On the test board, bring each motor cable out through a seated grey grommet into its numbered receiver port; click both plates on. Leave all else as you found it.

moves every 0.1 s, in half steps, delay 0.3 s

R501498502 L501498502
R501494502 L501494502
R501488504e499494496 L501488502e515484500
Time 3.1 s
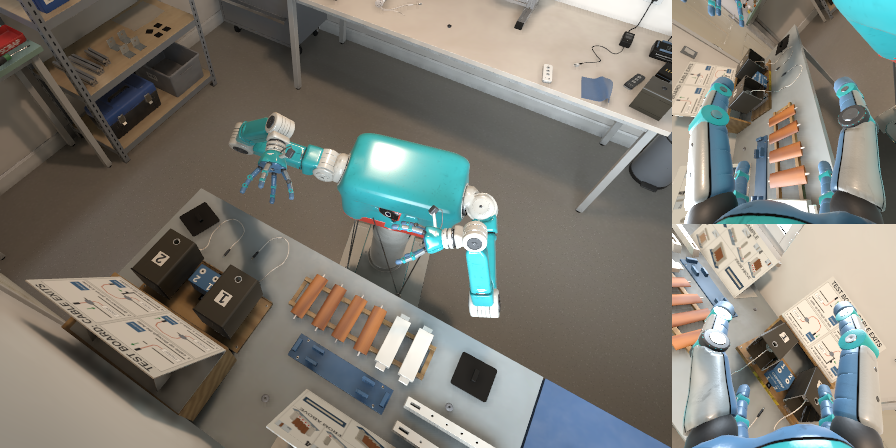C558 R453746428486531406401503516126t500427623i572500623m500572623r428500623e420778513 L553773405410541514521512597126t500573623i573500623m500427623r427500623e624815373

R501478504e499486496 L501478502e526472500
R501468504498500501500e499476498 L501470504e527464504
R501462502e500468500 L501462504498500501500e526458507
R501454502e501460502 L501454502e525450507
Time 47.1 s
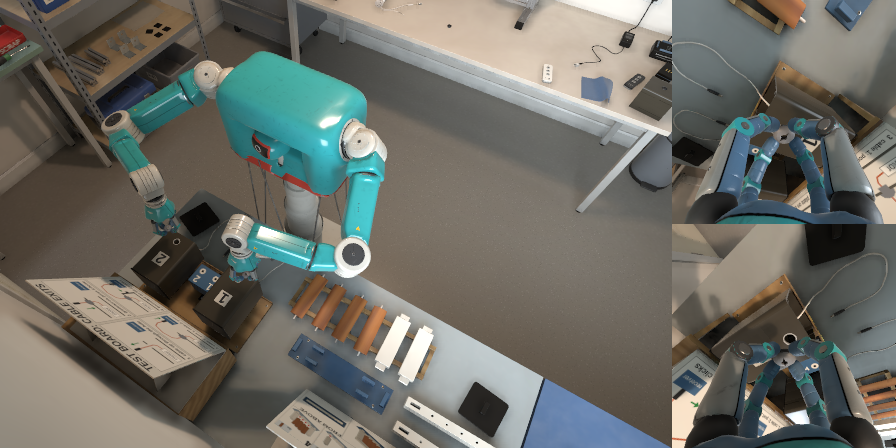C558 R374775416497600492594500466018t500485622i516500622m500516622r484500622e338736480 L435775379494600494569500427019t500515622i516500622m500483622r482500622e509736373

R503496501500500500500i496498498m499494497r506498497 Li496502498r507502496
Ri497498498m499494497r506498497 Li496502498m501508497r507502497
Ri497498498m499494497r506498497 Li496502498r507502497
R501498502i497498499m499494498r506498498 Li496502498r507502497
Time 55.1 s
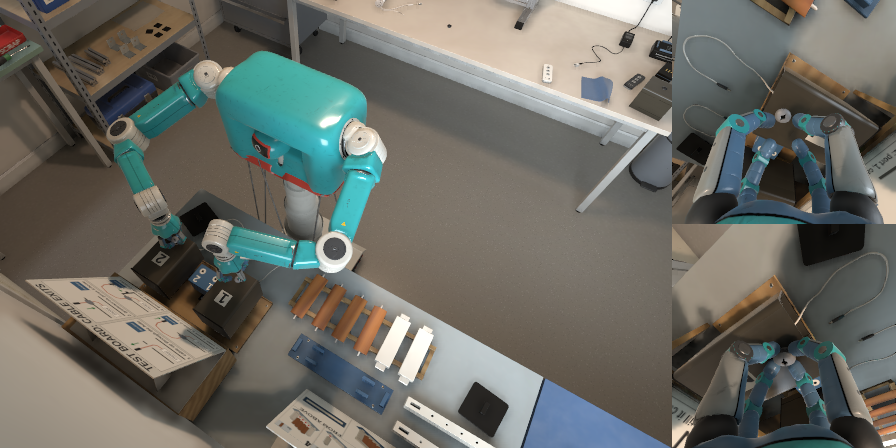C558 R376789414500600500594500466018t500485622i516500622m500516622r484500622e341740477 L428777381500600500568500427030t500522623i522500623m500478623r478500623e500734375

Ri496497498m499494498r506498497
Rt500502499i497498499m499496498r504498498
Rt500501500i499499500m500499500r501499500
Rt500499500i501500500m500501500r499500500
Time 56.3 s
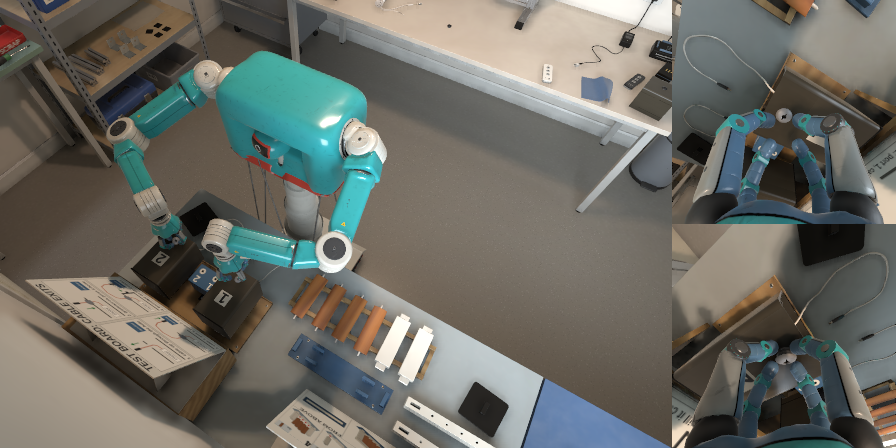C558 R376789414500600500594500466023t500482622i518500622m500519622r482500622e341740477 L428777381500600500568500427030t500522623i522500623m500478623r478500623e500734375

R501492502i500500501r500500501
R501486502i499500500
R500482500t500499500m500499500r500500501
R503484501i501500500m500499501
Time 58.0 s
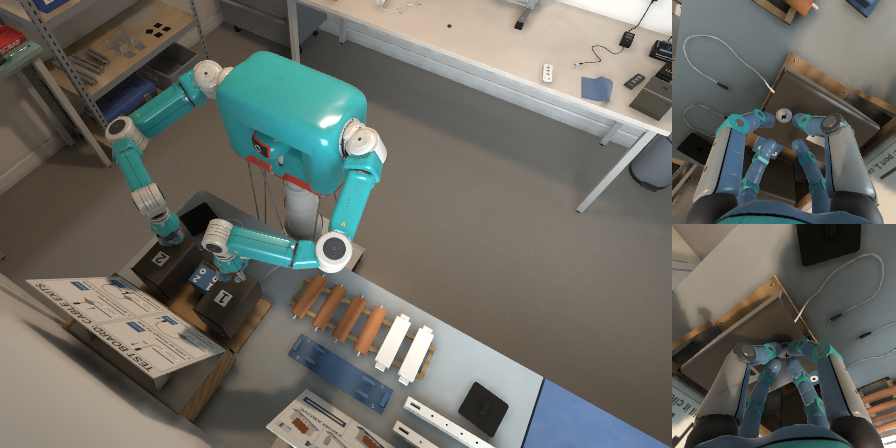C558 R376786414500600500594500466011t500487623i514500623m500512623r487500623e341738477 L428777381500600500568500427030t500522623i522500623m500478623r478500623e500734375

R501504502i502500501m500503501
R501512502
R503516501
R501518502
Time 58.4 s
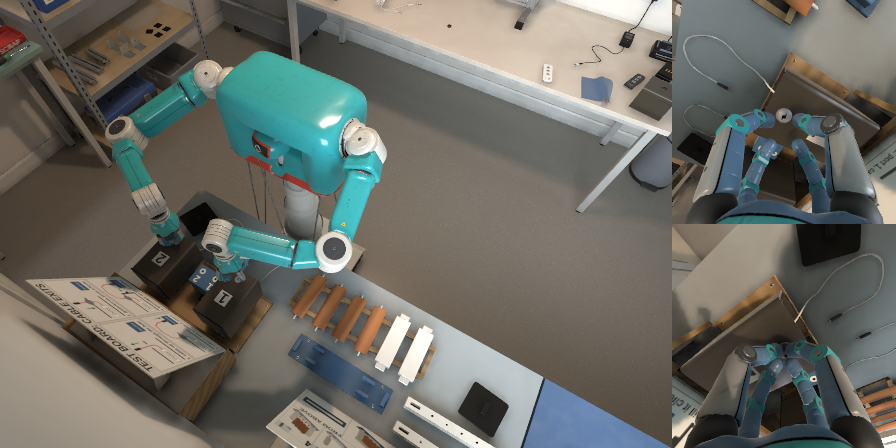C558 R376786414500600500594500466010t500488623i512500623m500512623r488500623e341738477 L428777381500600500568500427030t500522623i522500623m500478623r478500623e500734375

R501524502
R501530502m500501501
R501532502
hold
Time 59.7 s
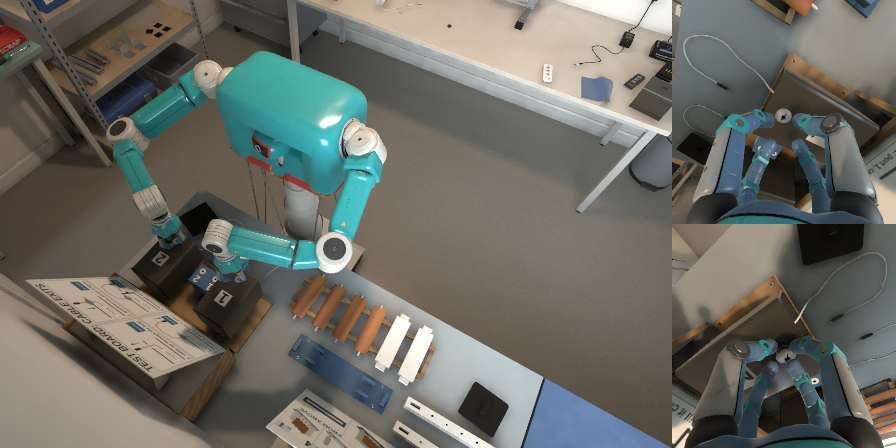C558 R376787414501600500594499466022t500480623i519500624m500516622r481500623e341740477 L428777381500600500568500427030t500522623i522500623m500478623r478500623e500734375

Rm500495498
hold
Rt500504500i496500500m500494499r505500500
Rt500505500i495500500m500494500r506500500
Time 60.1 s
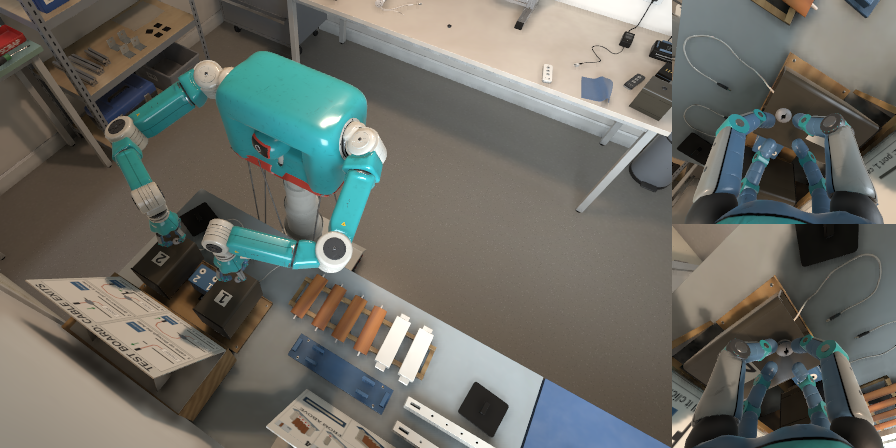C558 R376784414500600500594500466027t500481623i520500623m500522624r481500623e341738477 L428777381500600500568500427030t500522623i522500623m500478623r478500623e500734375

Rt500505500i495500500
Rt500502499i497500499m500497499r504500498
Rt500509495i487500493m500487493r513500493
R501498502t500503499i495500498m500495498r505500498
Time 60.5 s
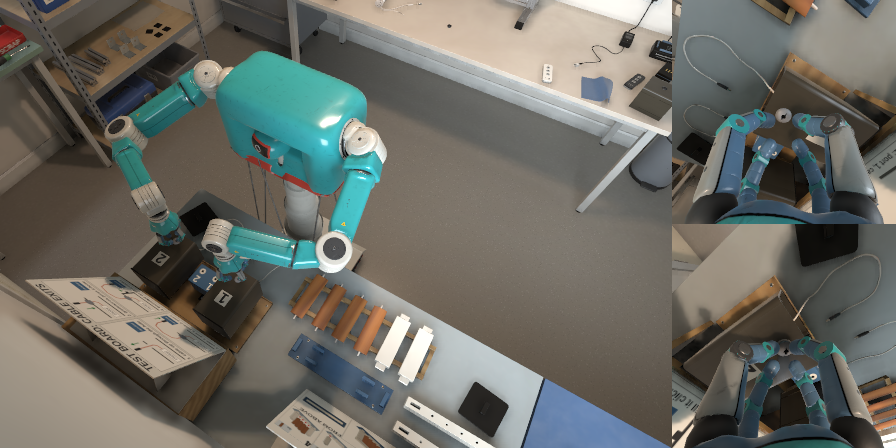C558 R376784414500600500594500466017t500485623i516500623m500516623r485500624e341738477 L428777381500600500568500427030t500522623i522500623m500478623r478500623e500734375

Rt500508497i489500495m500488495r511500495
Rt500510494i485500491m500484490r515500490
R501498502t500512493i483500490m500482489r517500489
R501504502t500495503i506500504m500506503r493500504
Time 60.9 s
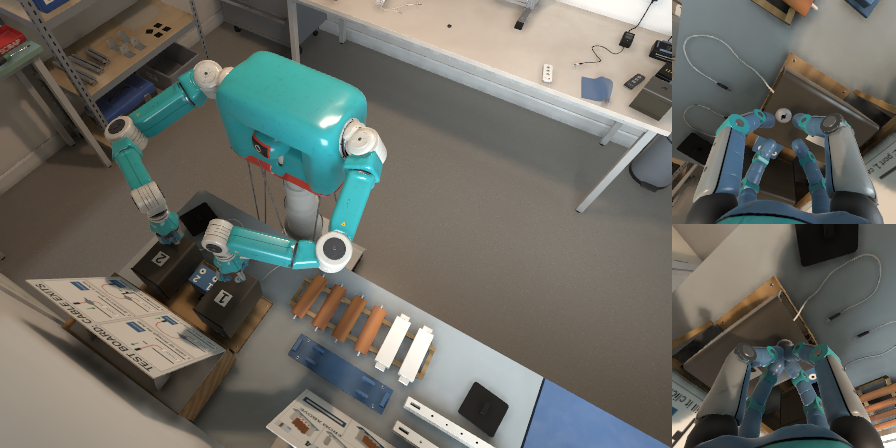C558 R376784414500600500594500466005t500490621i509500620m500509620r492500620e341738477 L428777381500600500568500427030t500522623i522500623m500478623r478500623e500734375

R501512502r493500504
R501516502i507500503r493500503
R501514502i503500501
R501514502
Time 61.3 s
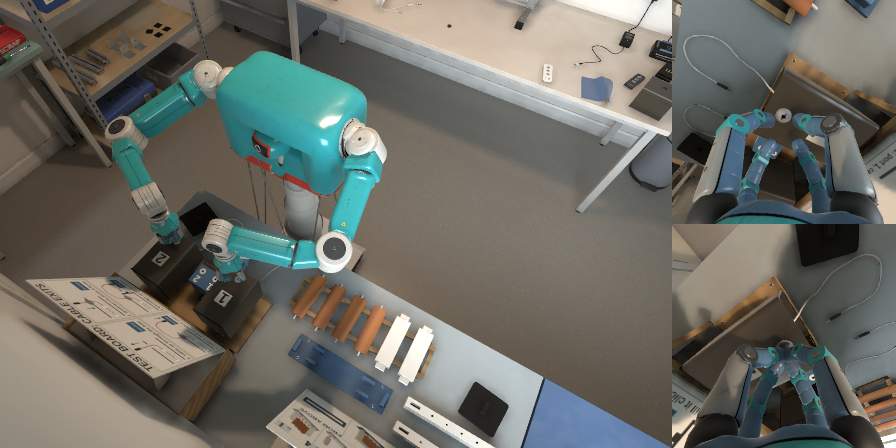C558 R376785414500600500594500466004t500491621i508500621m500508621r492500621e341738477 L428777381500600500568500427030t500522623i522500623m500478623r478500623e500734375

R501520502i501500501r498500501
R501526502r498500502
R501532502r497500503
hold
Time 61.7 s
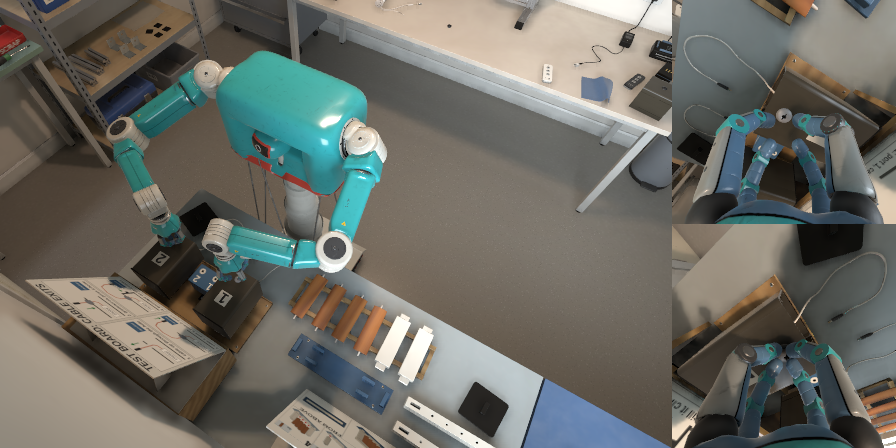C558 R376787414500600499594500466011t500487623i513500622m500512623r489500621e341739477 L428777381499600500568500426030t500522623i522500623m500478623r478500623e500734375

Rr496500504
hold
Rr495500505
R501530504t500495499i504500501m500505500r489500505
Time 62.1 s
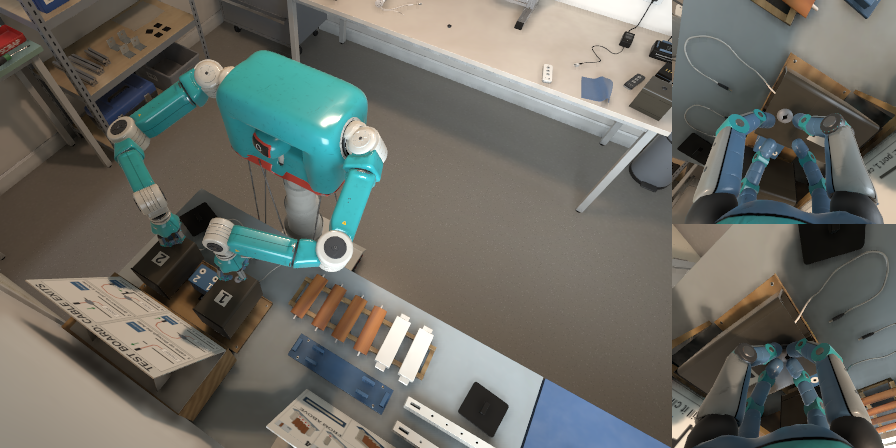C558 R376787413500600498594499466012t500487623i513500623m500513623r489500621e341740477 L428777382499600500568500427030t500522623i522500623m500478623r478500623e500734375

R501518504t500494499i506500501m500507500r485500505
R501504504t500495500i507500502m500506500r483500505
R501480502r487500503
R501468504i502500500r490500502
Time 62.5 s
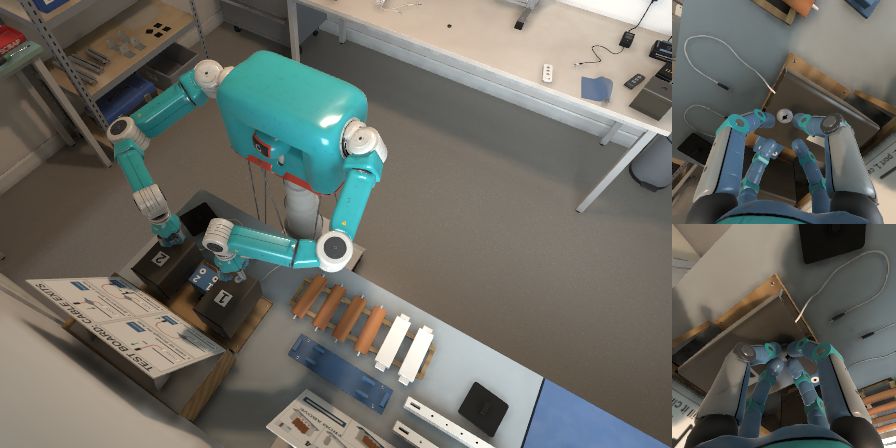C558 R376787413500600499594500466016t500485623i514500622m500514623r489500621e341740477 L428777381499600500568500426030t500522623i522500623m500478623r478500623e500734375

R501476504i499500499r502500499
R501490502r506500498
Rm500499500r507500497
Rr505500498
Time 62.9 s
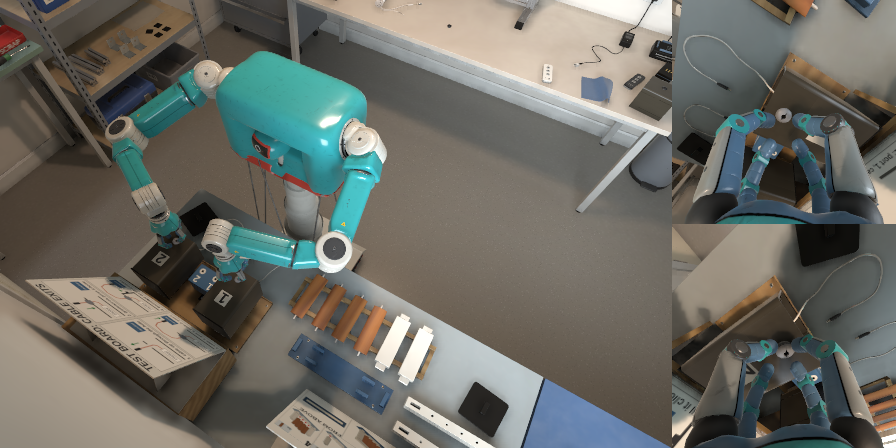C558 R376784414500600500594500466024t500481623i520500624m500519623r473500626e341738477 L428777381500600500568500426030t500522623i522500623m500478623r478500623e500734375

Rt500504500i496500500m500496500r507500499
Rt500505500i495500500m500495500
Rt500505500i495500500m500495500r505500500
Rt500502499i497500499m500497499r503500499
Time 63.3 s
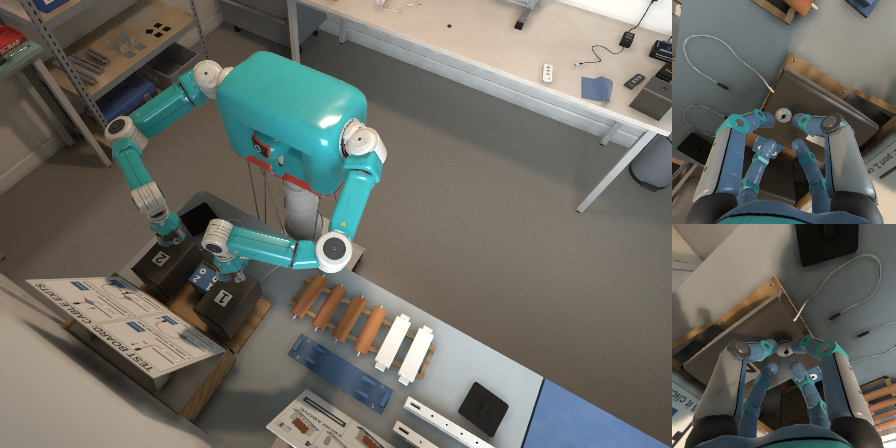C558 R376784414500600500594500466024t500481623i519500623m500519623r480500623e341738477 L428777381500600500568500426030t500522623i522500623m500478623r478500623e500734375

Rt500509496i487500494m500487494r513500494
Rt500503499i495500498m500495498r505500498
Rt500508496i489500494m500489494r511500494
R501504502t500510494i485500491m500485491r515500491 L501498502
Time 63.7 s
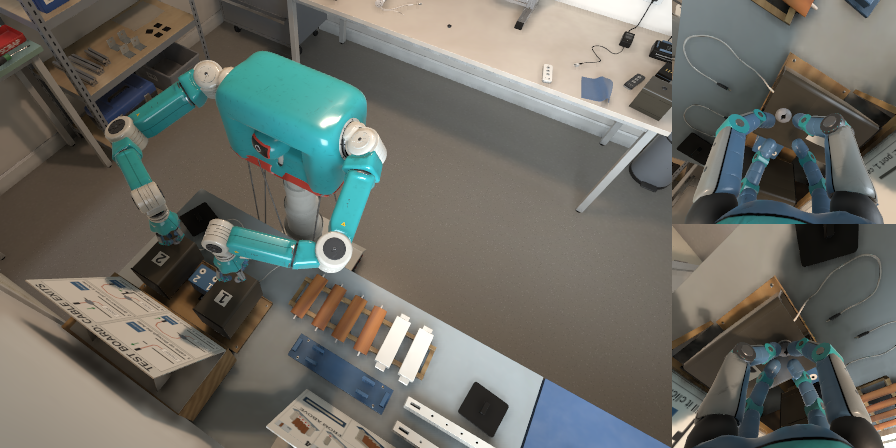C558 R376784414500600500594500466014t500487623i514500623m500514623r486500623e341738477 L428777381500600500568500427030t500522623i522500623m500478623r478500623e500734375

R501512502t500496502i504500503m500505503r496500503
R501516502i506500504r494500504
R500514500
R501514502t500498501
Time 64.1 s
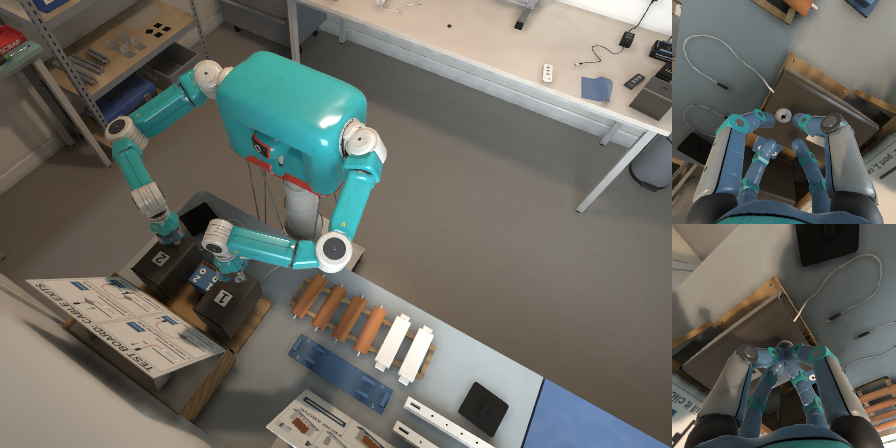C558 R376786414500600500594500466001t500492620i507500620m500507620r493500620e341739477 L428777381500600500568500427030t500522623i522500623m500478623r478500623e500734375

R501522502r495500502
R501528502i503500502r494500503
R501534502i503500502r492500504
Rr491500505
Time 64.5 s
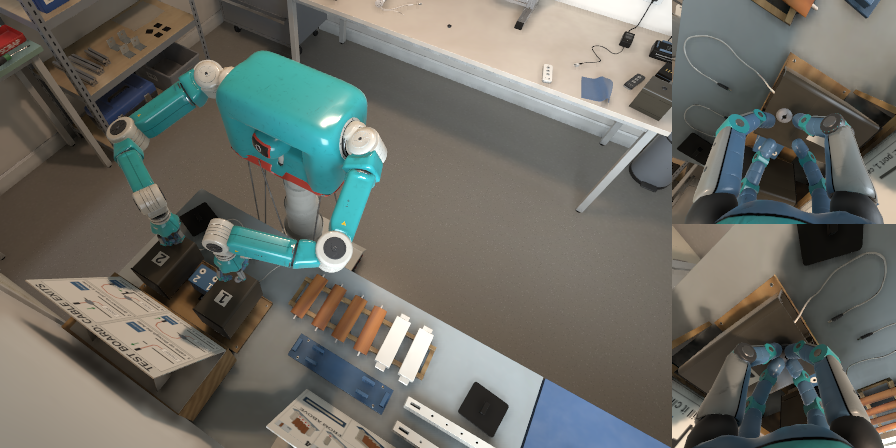C558 R376787414500600499594500466012t500487623i511500622m500513623r492500620e341739477 L428777381499600500568500426030t500522623i522500623m500478623r478500623e500734375

Ri503500503r490500506
Rr489500507
Ri504500504r488500507
Rt500495500i509500504m500505500r481500508
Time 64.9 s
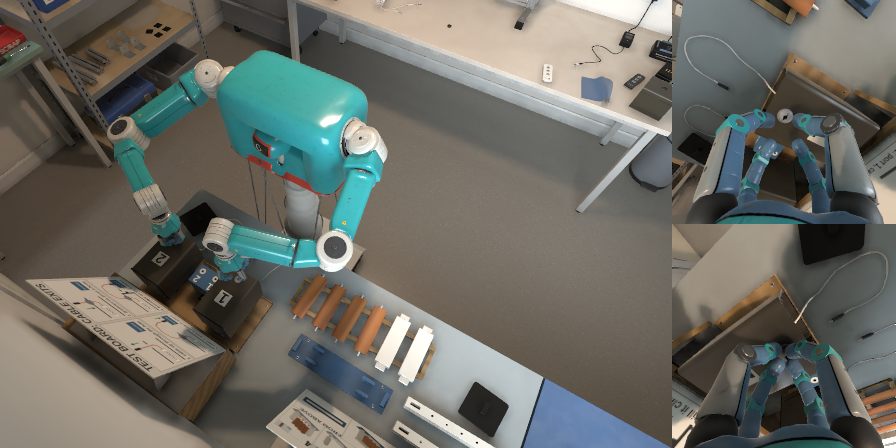C558 R376787414500600499594500466012t500487623i512500621m500513623r492500619e341740477 L428777382499600500568500426030t500522623i522500623m500478623r478500623e500734375

R501518502t500494500i512500504m500507500r478500508
R501504502i513500504r475500508
R501490502i513500504m500503500r476500507
R501470504i501500500r492500501
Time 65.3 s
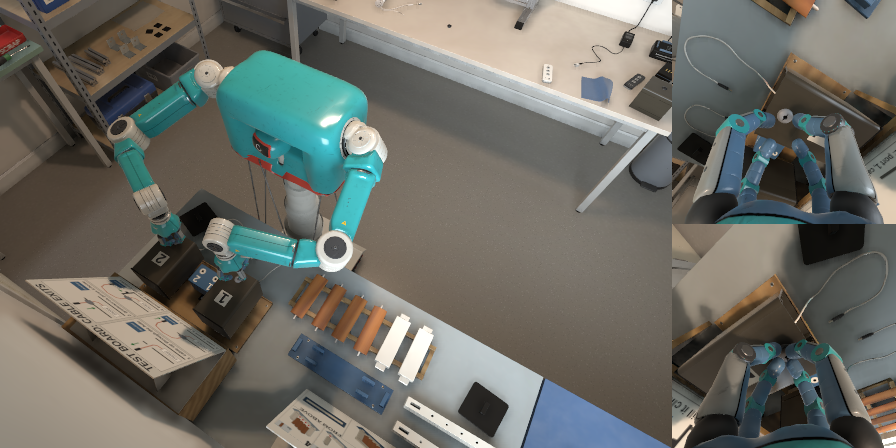C558 R376787414500600499594500466016t500485623i512500621m500514623r492500620e341740477 L428777382499600500568500426030t500522623i522500623m500478623r478500623e500734375

R501474504i497500498r505500498
Ri495500498r511500496
Rr510500497
hold
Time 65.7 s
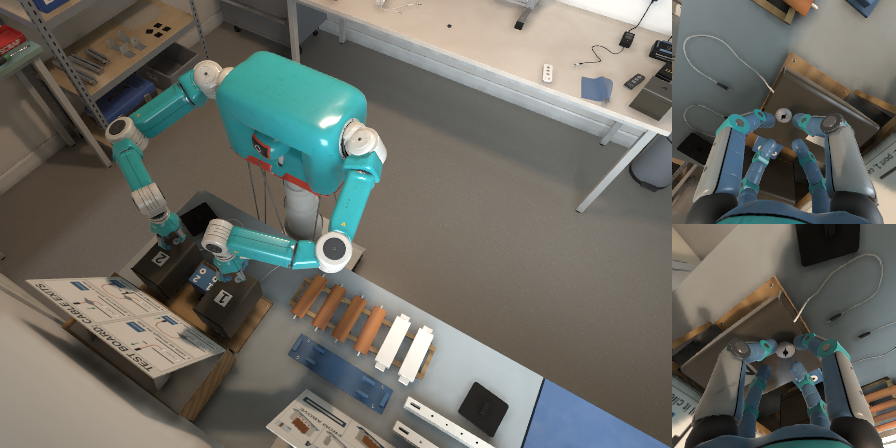C558 R376785414500600500594500466024t500481623i523500625m500519623r470500627e341739477 L428777381500600500568500426030t500522623i522500623m500478623r478500623e500734375

Rt500504500i495500500m500496500r506500499
Rt500505500i495500500m500495500r506500500
Rt500505500i494500500r506500500
Rt500502499i496500498m500496498r504500498
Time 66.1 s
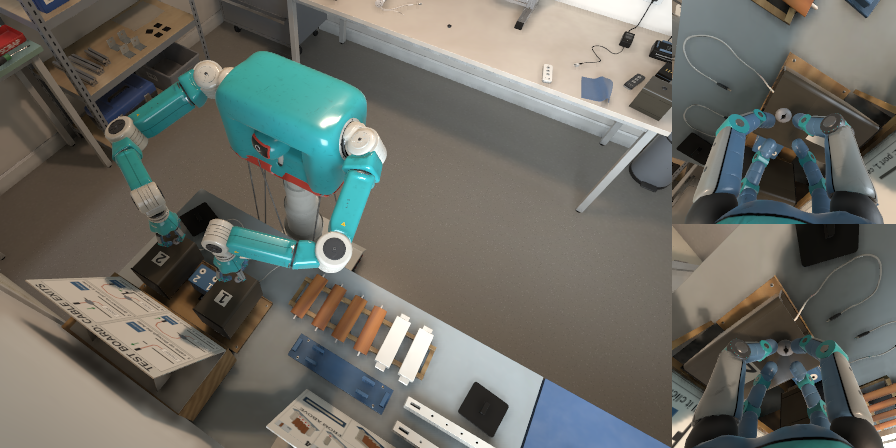C558 R376784414500600500594500466024t500481623i519500623m500519623r480500624e341738477 L428777381500600500568500426030t500522623i522500623m500478623r478500623e500734375

Rt500509496i486500493m500487494r514500493
Rt500503499i495500498m500496499r505500498
Rt500508497i489500495m500490495r511500495
Rt500510494i485500491m500485491r515500491
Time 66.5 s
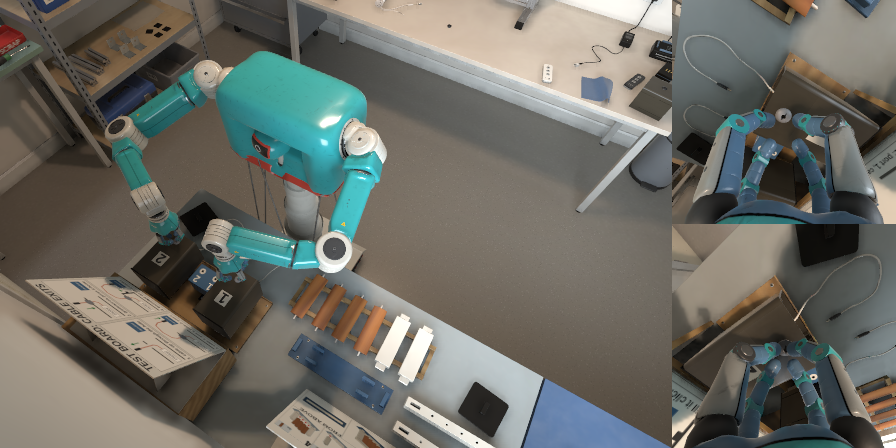C558 R376784414500600500594500466013t500487623i513500623m500513622r487500623e341738477 L428777381500600500568500427030t500522623i522500623m500478623r478500623e500734375

R503498501t500497502i505500503m500504503r495500503
R503504501m500505503
R501512502
R501516502
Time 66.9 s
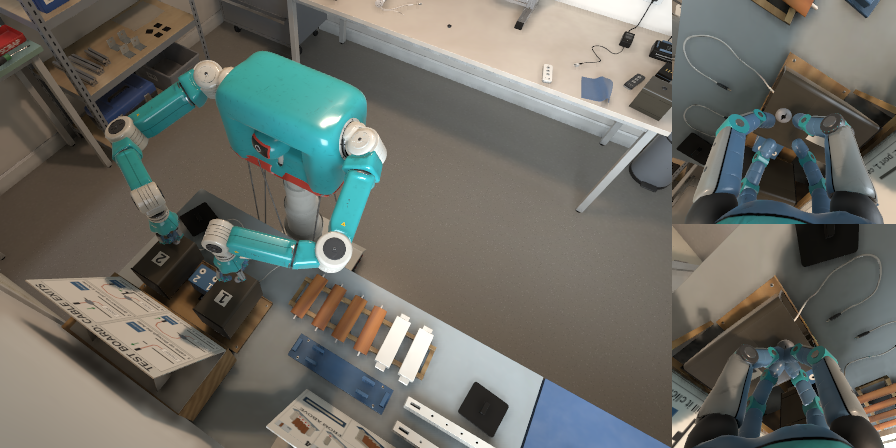C558 R376784414500600500594500466001t500492620i506500620m500507620r494500619e341738477 L428777381500600500568500427030t500522623i522500623m500478623r478500623e500734375

R501514502t500499500
R501514502
R499516503m500501501
R497522503
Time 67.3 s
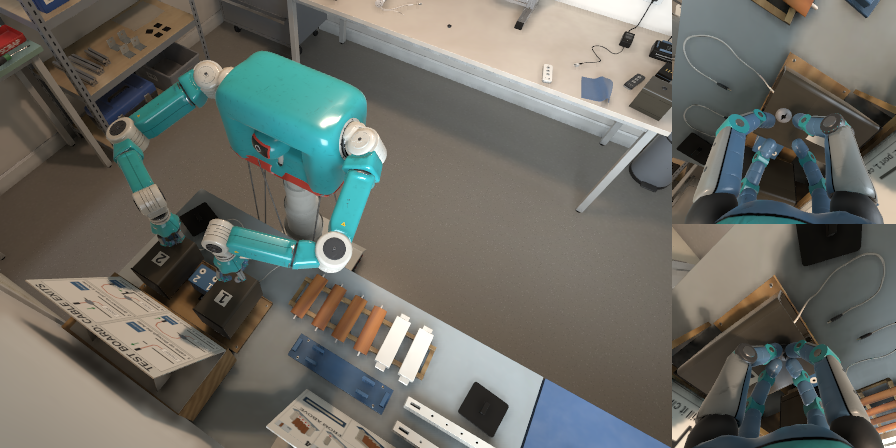C558 R376787414500600500594500466010t500488623i512500623m500512623r488500623e341739477 L428777381500600500568500426030t500522623i522500623m500478623r478500623e500734375

R497526503m500503502
R495526504
R495524504m500504504
Rm500505504
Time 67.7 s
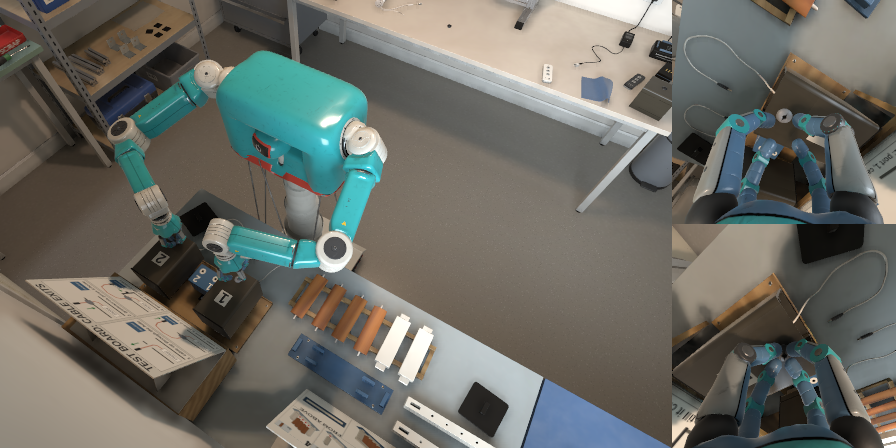C558 R377788413501600499594499466010t500487623i513500623m500510621r487500623e341740477 L428777381499600500568500426030t500522623i522500623m500478623r478500623e500734375

Rm500505505
Rm500506505
Rm500507506 Lt500507503i510500503m500493503r490500503
Rt500501500 Lt500524505i533500504m500476505r467500504
Ri499500499m500509506 Lt500537503i557500496m500460503r444500496
Rm500510506 Lt500541498i557500489m500457498r443500489
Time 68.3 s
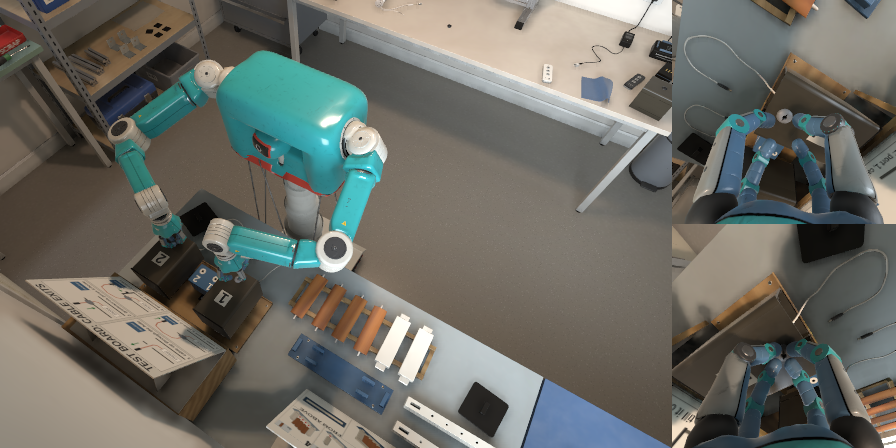C558 R377788413501600499594499466009t500487623i513500623m500510621r487500623e341740477 L428777381499600500568500426031t500522623i522500623m500478623r478500623e500734375

Ri498500499m500511507 Li541500486m500468495r460500486
Rr501500499 Lt500517496r480500490
Rt500502500m500512508 Li511500492r489500493
Rm500513508 Li510500492r491500494
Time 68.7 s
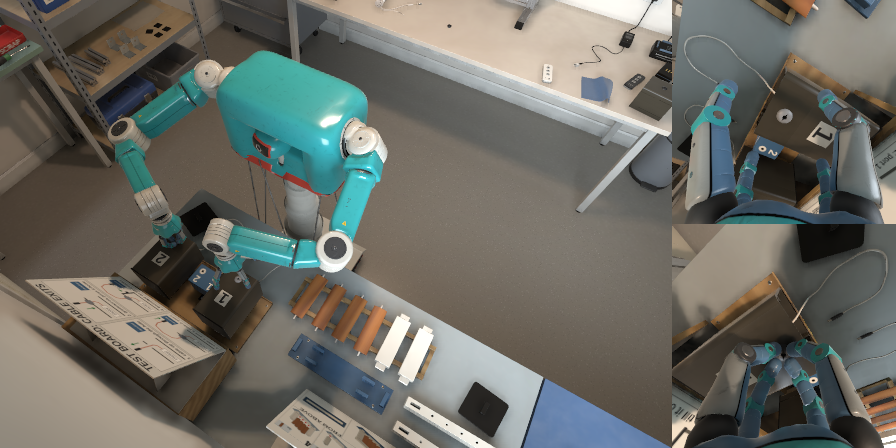C558 R377788413501600498594499466009t500486623i513500623m500509621r487500623e341740477 L428777381499600500568500426109t500562626i577500622m500439627r424500622e500734375

R493522505t500498499i503500499m500519507r496500500 L497500503500498500500t500496500m500503500r492500494
R493502505t500492499i509500500m500527506r491500501 L497506525498496505500t500488500i505500496m500511500
R495476504t500490499m500529506r491500501 L499516552493494514500m500511500
R504450509498502494500t500493500m500522503 L500524575490490523500t500490499m500510499
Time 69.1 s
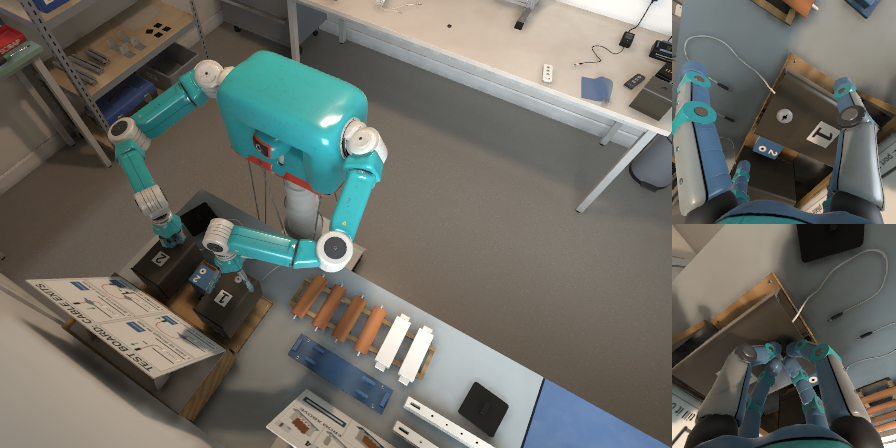C558 R377788413501600498594499466008t500487624i513500623m500509622r488500622e341740477 L428777381499600500568500427126t500573624i593500611m500428623r407500612e500734375

R512432514495504487500m500500497 L505532593489488526500t500493499m500510499
R516450524491506478500m500490496 L503542598490488523500t500494499m500510499
R518472527488508470500t500501500m500489496 L501552594492488518500t500495500m500512500
R521484530487508467500m500493498e476516557 L503558587501488502500t500495500m500512500
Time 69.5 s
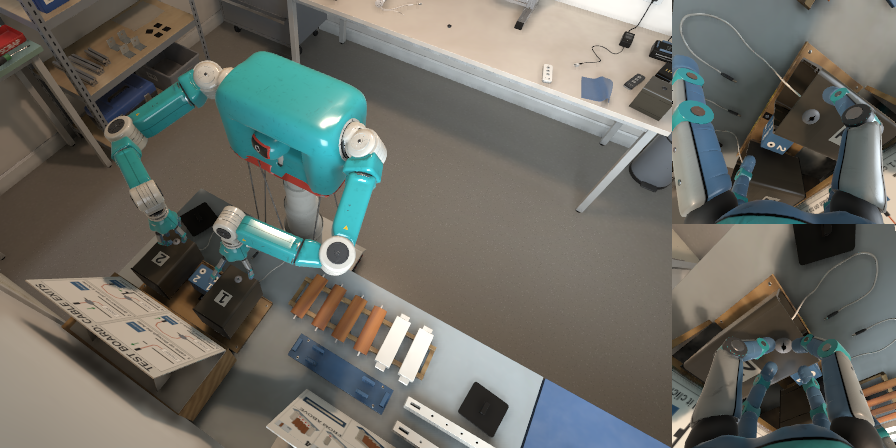C558 R377781415504600498594496465043t500478623i521500623m500534627r479500623e340738478 L428782393487599494572505431105t500559623i596500608m500440623r404500609e503739375

R523484532485510467500m500496499 L506560584511490485500t500493500m500513497
R523484532485510467500 L507562577514490475500t500492500m500512493
R523484530487508467500 L509562570514490475500t500492500m500512490
R521484530487508467500 L509550555511492480500t500492499m500512491
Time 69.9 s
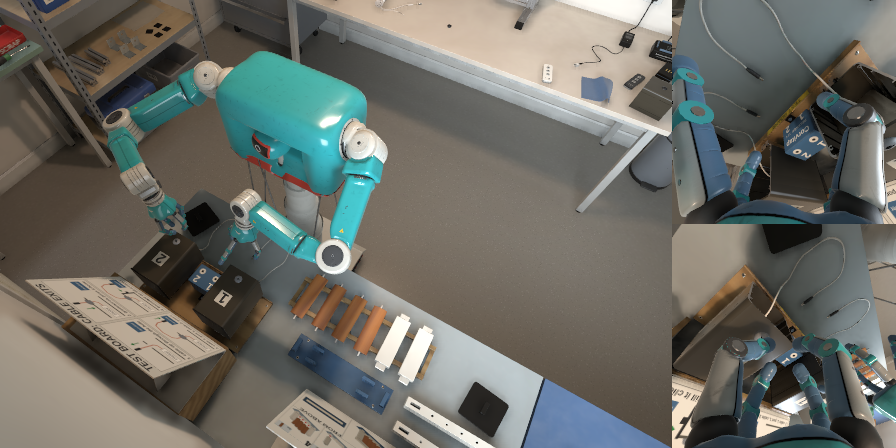C558 R381775420524596489588473461031t500478623i522500623m500523623r479500623e336739487 L428793413481598491577509437086t500552623i596500608m500454623r404500609e501750380

R522484532487508467500 L509536539507494486500t500493496m500511494
R523484532487508467500 L505516522503496492500t500491493m500511497
R523484530487508467500 Lt500489490m500510499
R523486530485510467500 Lt500488491m500506499
